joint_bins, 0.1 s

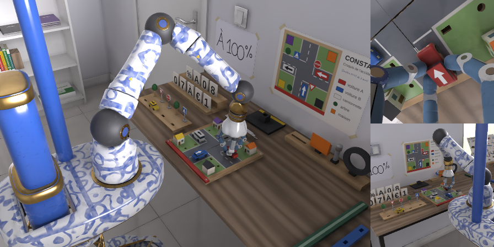R joints -32 47 -58 112 51 57 12, 465 -72 50, -6 7 -100, 41 -91 -9, 18, tips 0 -16 143, 24 11 146, -9 1 143. Torso joints 486. Base. Camera -178 -778 827, 44 69 -57, 84 -54 0

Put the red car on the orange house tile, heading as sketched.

128 128 129 128 128 128 128 6 128 128 128 128 128 128 128 128 128 128 128 128 128
